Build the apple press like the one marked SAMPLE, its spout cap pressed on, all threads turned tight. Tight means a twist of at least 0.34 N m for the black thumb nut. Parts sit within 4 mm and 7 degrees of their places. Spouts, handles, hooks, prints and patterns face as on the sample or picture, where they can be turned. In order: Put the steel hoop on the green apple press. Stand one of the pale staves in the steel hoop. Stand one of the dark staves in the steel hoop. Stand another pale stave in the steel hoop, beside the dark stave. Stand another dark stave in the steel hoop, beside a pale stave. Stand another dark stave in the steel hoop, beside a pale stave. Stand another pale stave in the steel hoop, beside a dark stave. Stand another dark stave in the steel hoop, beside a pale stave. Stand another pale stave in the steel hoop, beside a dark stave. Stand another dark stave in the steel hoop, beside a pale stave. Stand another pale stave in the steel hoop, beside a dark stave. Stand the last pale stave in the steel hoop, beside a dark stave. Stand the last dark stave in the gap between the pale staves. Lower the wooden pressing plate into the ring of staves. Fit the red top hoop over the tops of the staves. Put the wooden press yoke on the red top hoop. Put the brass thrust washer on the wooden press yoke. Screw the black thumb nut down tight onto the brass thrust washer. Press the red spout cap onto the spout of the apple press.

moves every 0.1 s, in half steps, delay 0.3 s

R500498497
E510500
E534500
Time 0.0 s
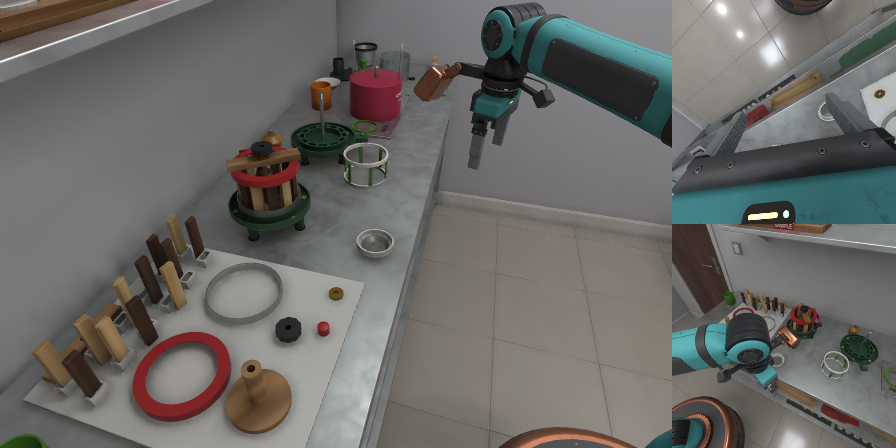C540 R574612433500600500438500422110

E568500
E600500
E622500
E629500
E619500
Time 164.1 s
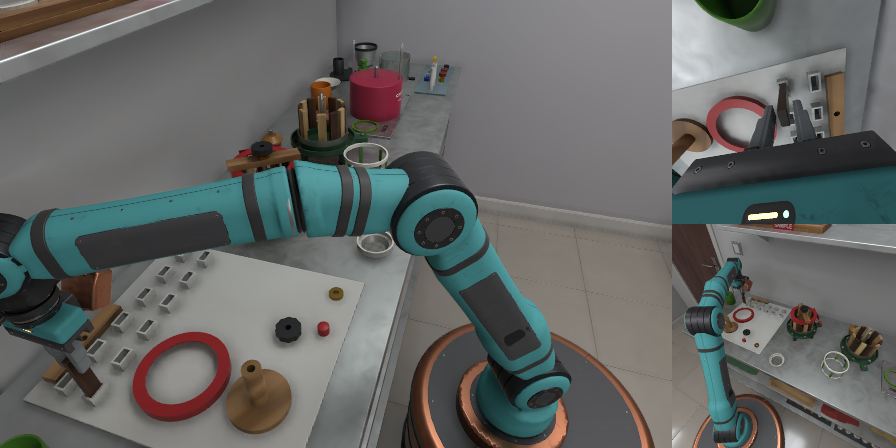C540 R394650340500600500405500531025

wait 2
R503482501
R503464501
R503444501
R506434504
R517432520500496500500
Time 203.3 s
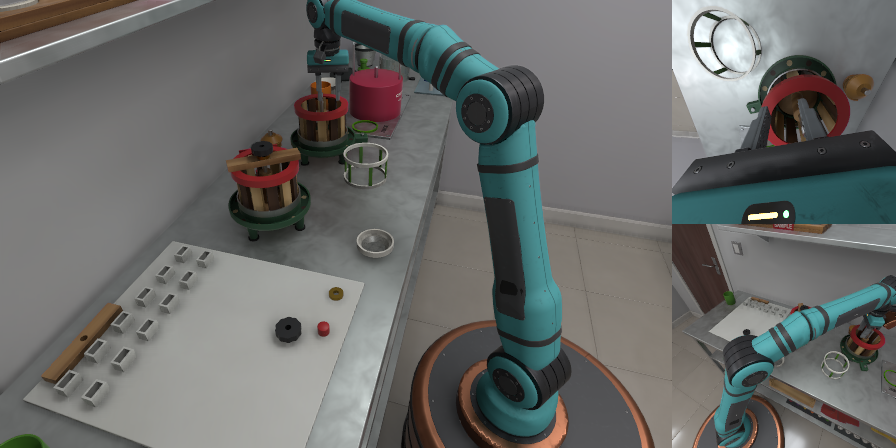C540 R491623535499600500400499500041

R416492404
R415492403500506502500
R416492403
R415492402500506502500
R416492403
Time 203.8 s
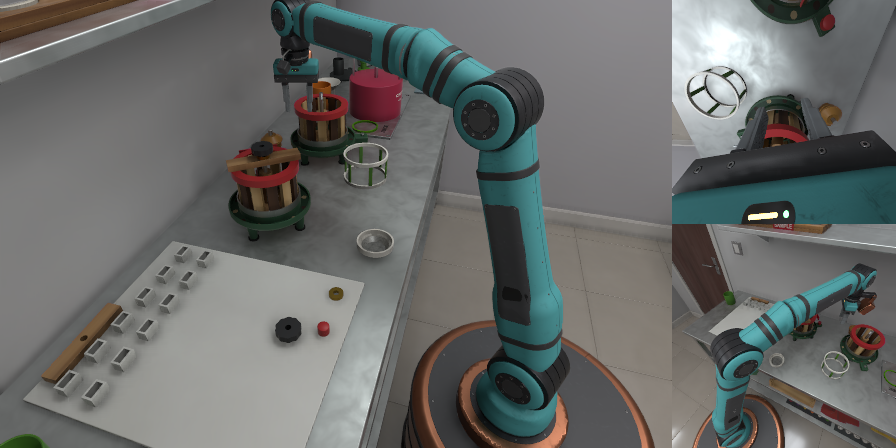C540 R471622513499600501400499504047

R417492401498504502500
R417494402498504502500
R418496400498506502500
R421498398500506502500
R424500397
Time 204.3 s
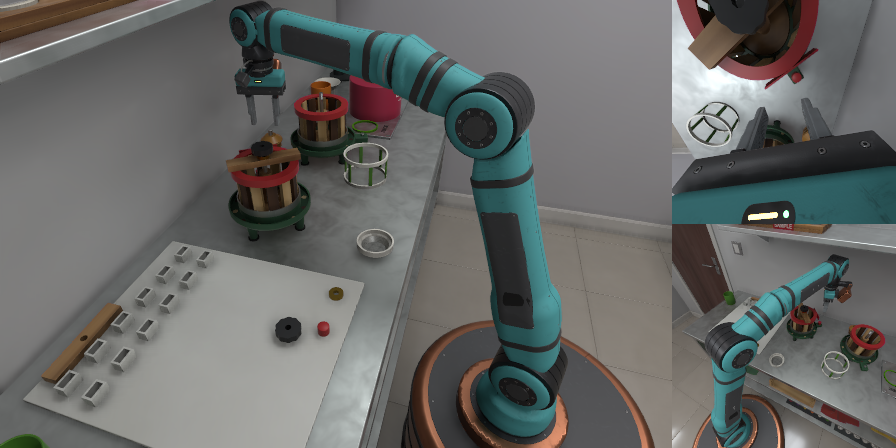C540 R451621491498600501400498508047

R427502395500504500500
R428506393498506500500
R431512391498506502500
R433518390498506502500
R436522390
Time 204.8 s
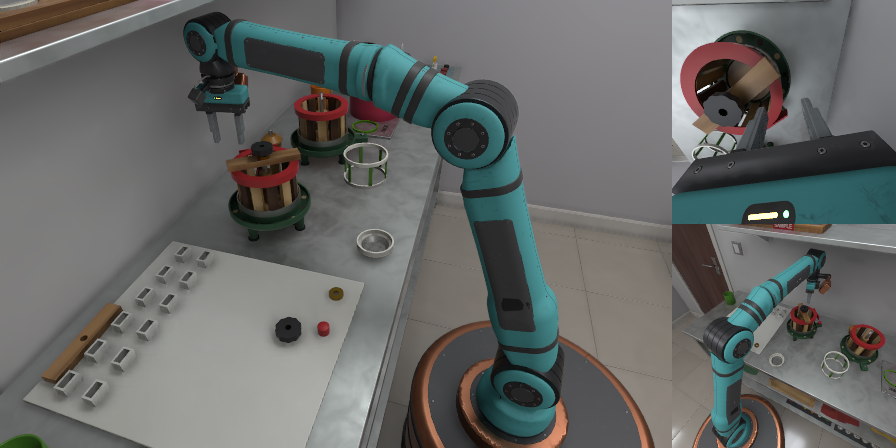C540 R433621468498600501401498512047

R437526390500504502500
R440530390500504502500
R442532390500506502500
R443534390498506500500
R442536392498506500500
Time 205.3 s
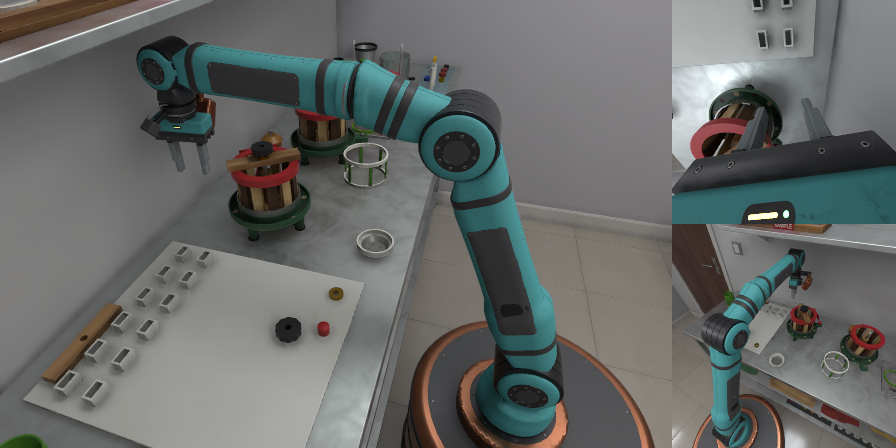C540 R417626443497600501401497516047

R443536393
R444538391500504502500
R443538391500504502500
R445538391498506502500
R444540392498506502500
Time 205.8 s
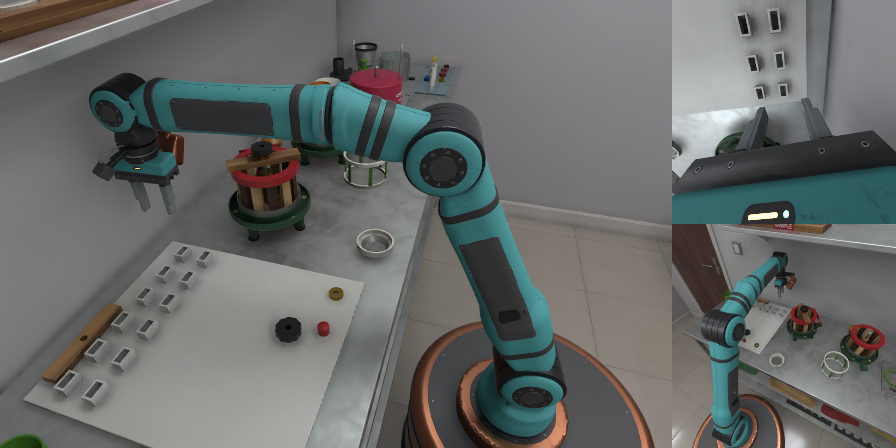C540 R403635419497600501402497520047

R445542392
R445542392500504502500
R445546394500504502500
R446552398499506502500
R450560412
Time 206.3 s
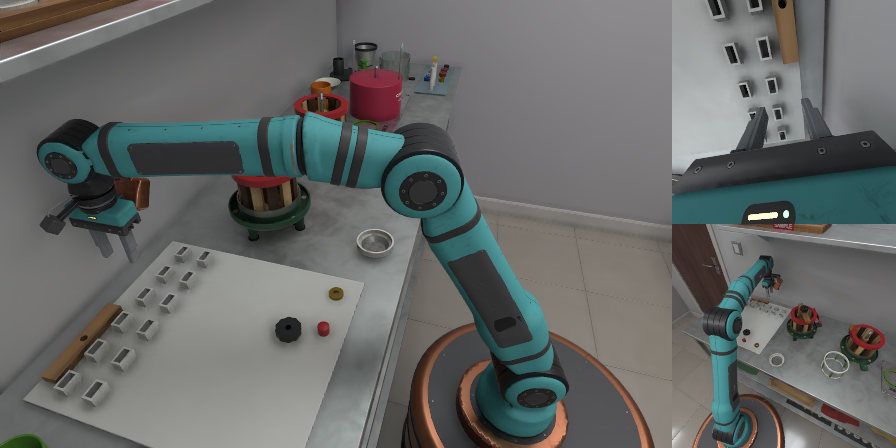C540 R390645394496600502403496524047

R459564432499504502500
R476556457
R490540478
R498520492
R501506498500500500500
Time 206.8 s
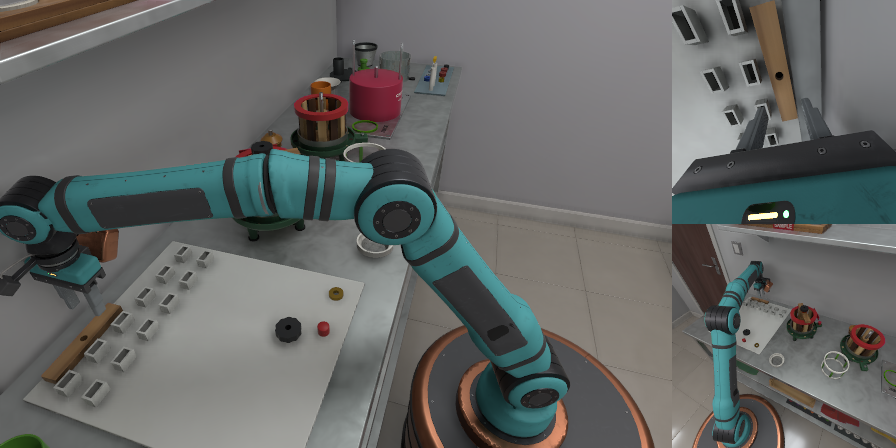C540 R378659374495600502404495527047

hold
hold
hold
R502506499
R501518498
R503532497
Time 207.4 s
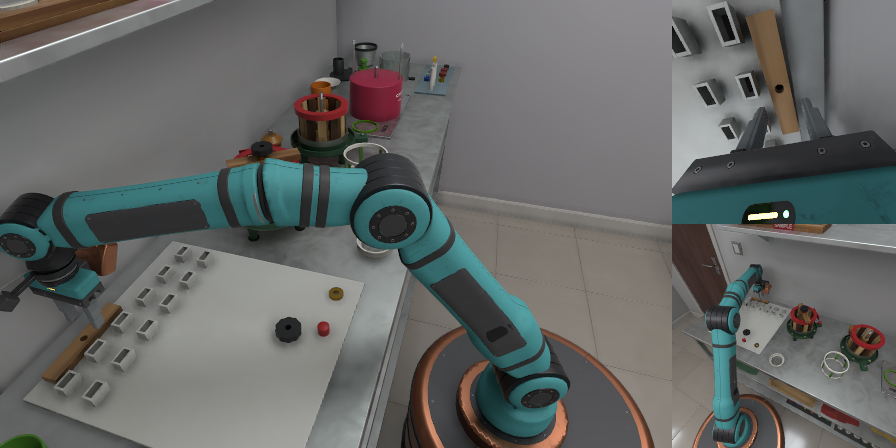C540 R377663373495600501404495528047

R503538497
R504534499
R502524499
R502512499
hold
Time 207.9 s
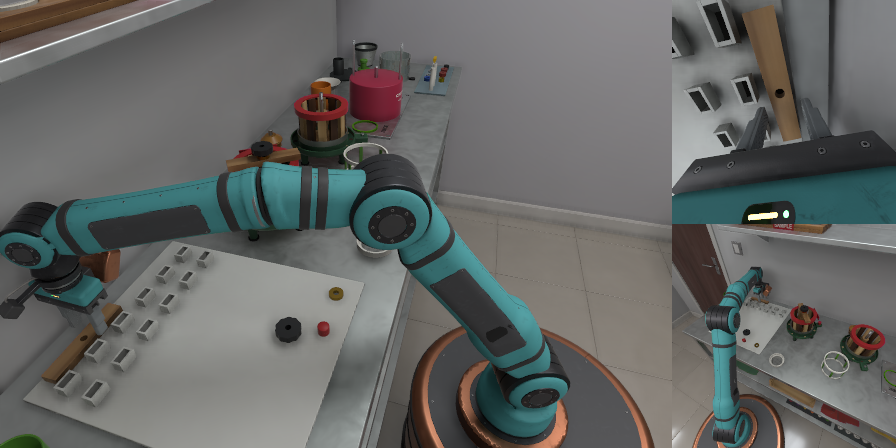C540 R378668372495600501404495528047

hold
R502496499500500500460
R502496499500500500460
R502496499500500500460
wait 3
R503498497500500500461
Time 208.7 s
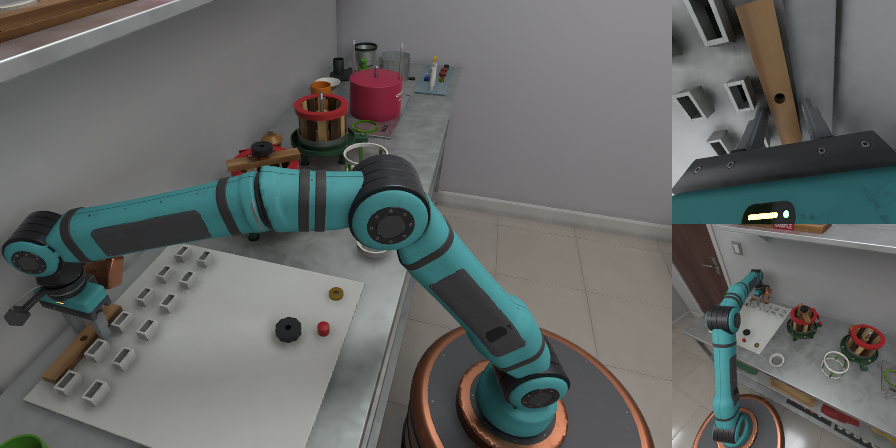C540 R377672373495600501404495528047

hold
hold
R502498499
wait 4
R502478501
R504458507
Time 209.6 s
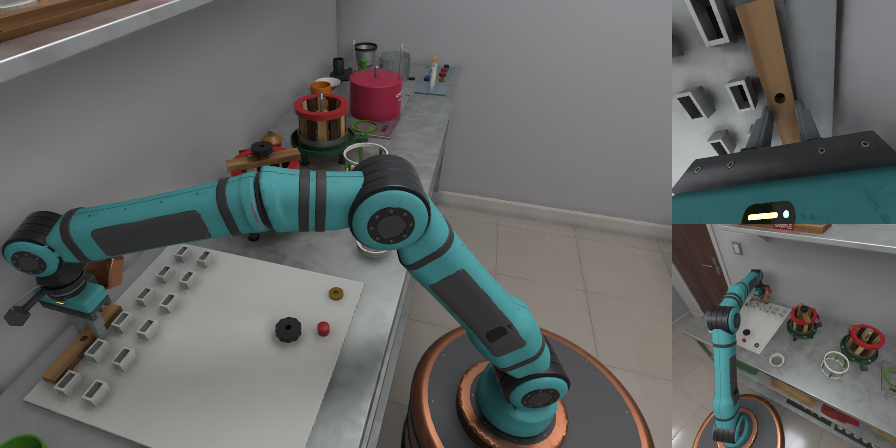C540 R378672372495600501404495528030

R514434527
R530424552
R544424579501498502500
R553432597
R557442606500496500500
R558446610500496500500
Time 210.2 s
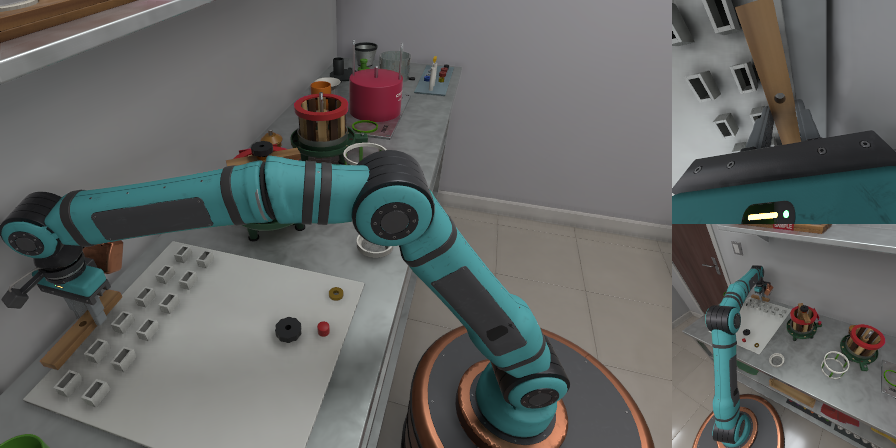C540 R379663377495600501404495528030

R555448611500494500500
R554450612
R555450612502496500500
R555452612502496500500
R556450612502494500500
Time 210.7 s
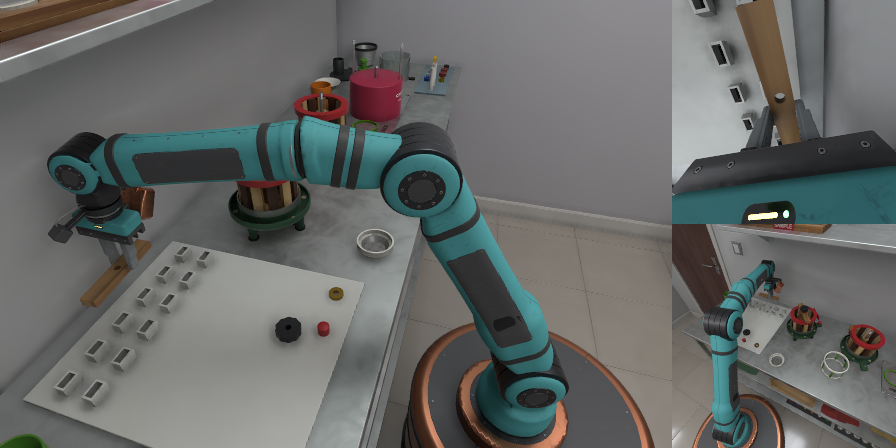C540 R391649401494600501403494525030

R555452612
R556452613500496500500
R555452613500496500500
R556452613502494500500
R556454613502494500500
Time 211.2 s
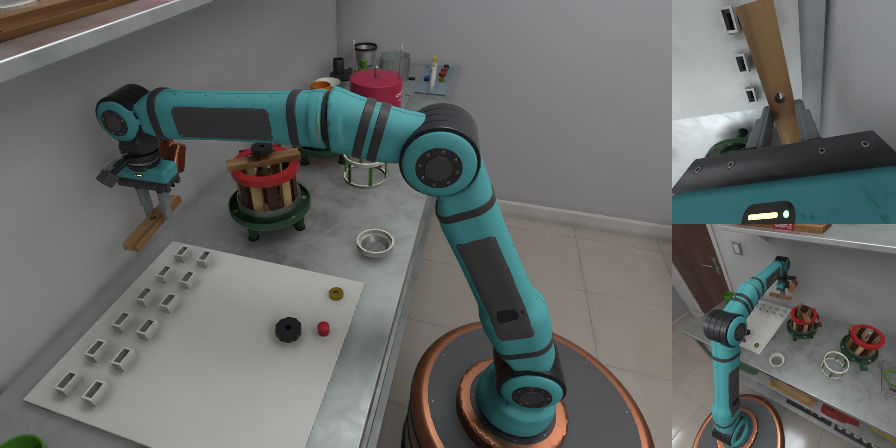C540 R404639427495600501402495521030

R558456613
R559458613500496500500
R562460613500496500500
R564462611502494500500
R566468611
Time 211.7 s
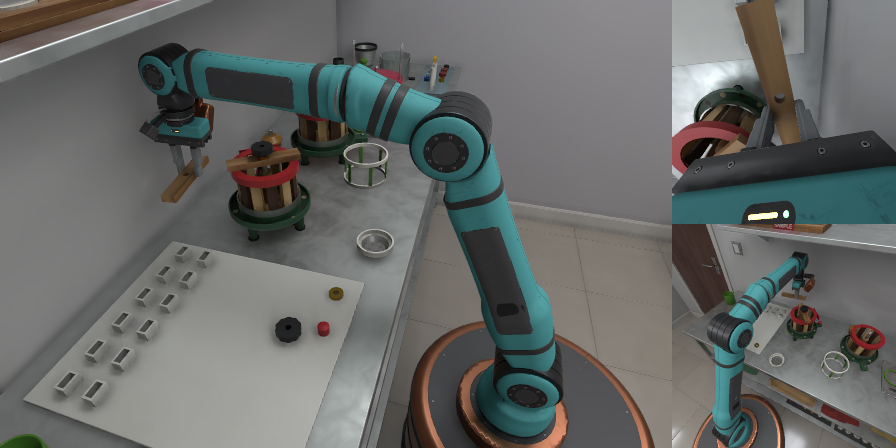C540 R416629453494600501402494517030

R569472611502494500500
R572478611
R576484611500494500500
R576490609500494500500
R577492608502494500500
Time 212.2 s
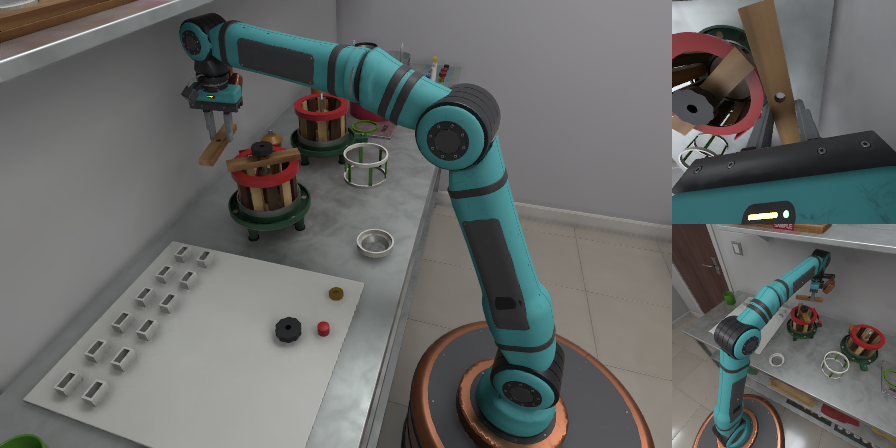C540 R430622479494600501401494513030

R578494606502494500500
R581494607502494500500
R580496607500494500500
R580496608500494500500
R581496607502494500500
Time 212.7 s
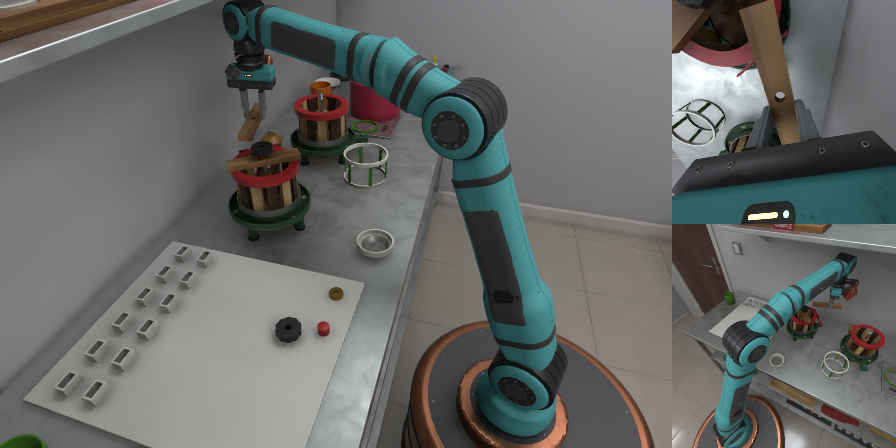C540 R447620504494600500401494509030

R582494605502494500500
R583490604502494500500
R582490603500494500500
R581488600500494500500
R578486593500494500500
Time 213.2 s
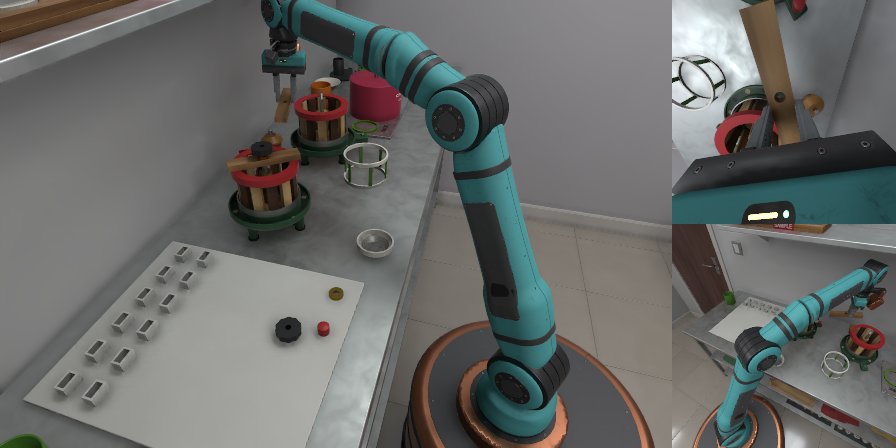C540 R465619529494600500400494504030

R569488577
R556494558502496500500
R536504534
R518514516
R508514504500500500500
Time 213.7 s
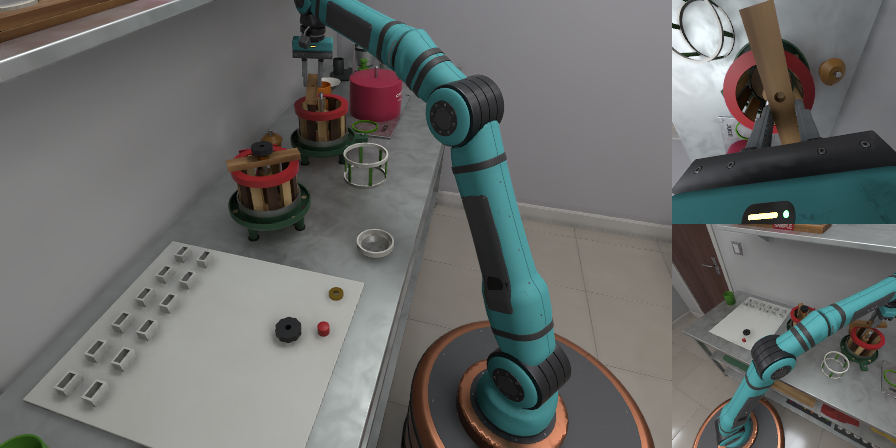C540 R482618551494600500400494499030

hold
hold
hold
hold
R502498498496500500500
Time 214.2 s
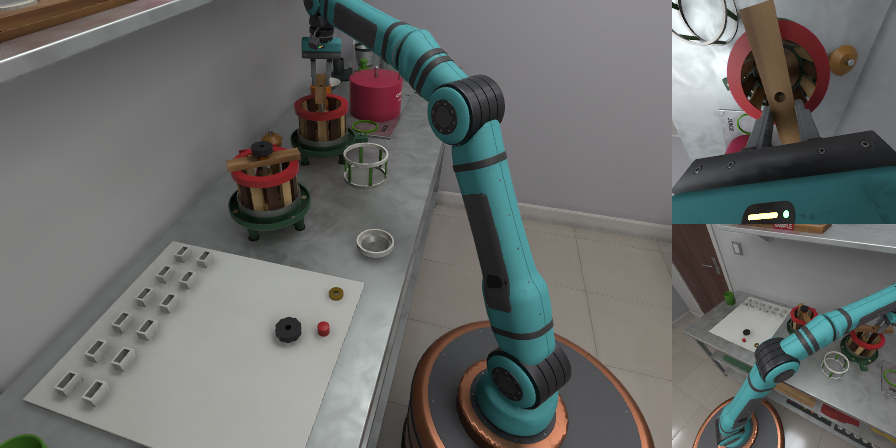C540 R487620556494600500400494498030

R502500498490498498500
R502504500488498498500
R500508500490500498500
R502510498
R502512496498500500500
R502514498
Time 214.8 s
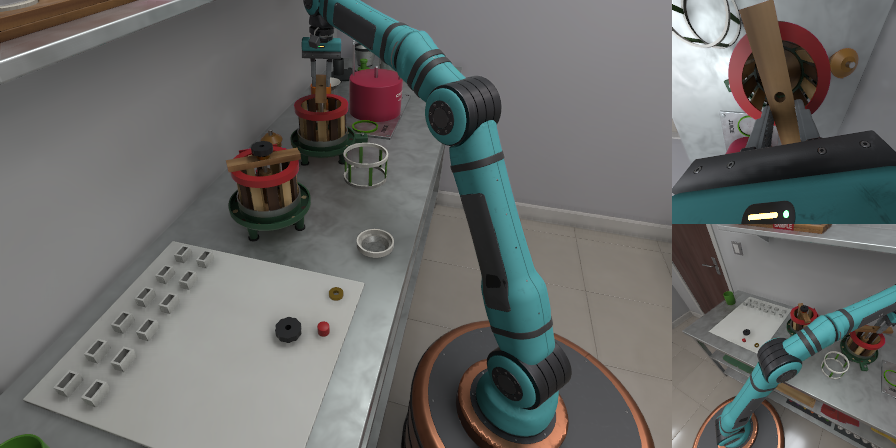C540 R487621556495600496400495498030

R502510498
R502506498
hold
hold
hold
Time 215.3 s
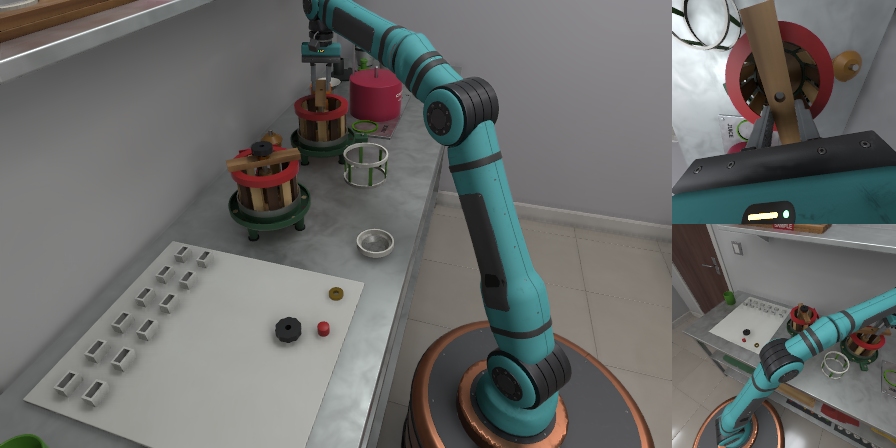C540 R487624556495600493400495498030

R502512500
R502524500
R502532498
R502526498
R502516498
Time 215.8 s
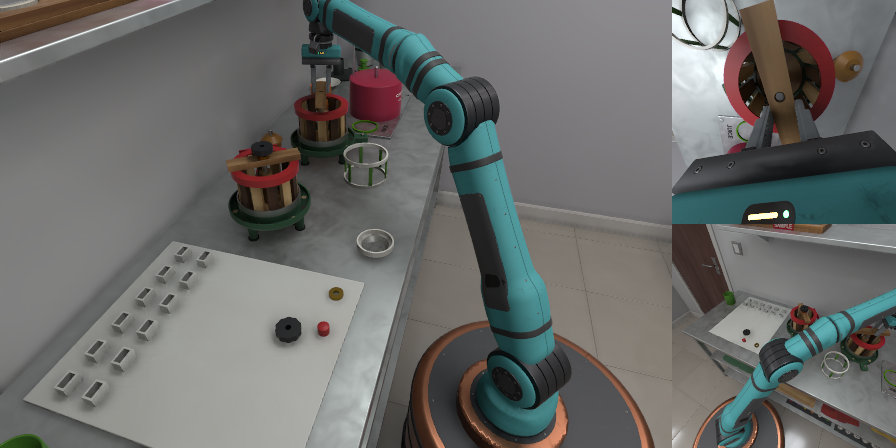C540 R487626556495600493400495498030

hold
hold
R502498498
hold
R502498498500500500517
